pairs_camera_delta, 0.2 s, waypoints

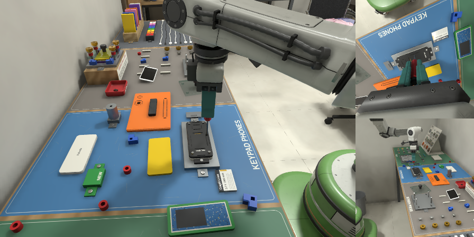R 70 -21 496, 4 79 61, -15 61 -78, 15. Base. Camera 1208, -4 -79 -61

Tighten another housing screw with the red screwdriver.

position x=+0 y=+10 z=-15 rotation rx=-1.6 ry=-23.2 rz=-18.1 grip=-15 | base forward=+0 left=+0 turn_left=+0.0
